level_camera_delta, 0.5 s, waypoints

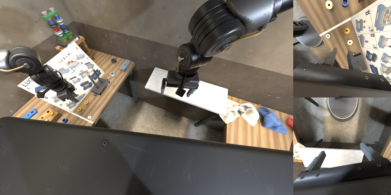R 135 402 245, 0 100 0, -99 0 12, 110. L -438 542 292, 0 100 0, -46 0 89, 34. Base. Camera 700, 0 88 48, 100 0 0

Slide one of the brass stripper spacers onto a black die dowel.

R499500500500500500500 L499500499500500500500 B500500424
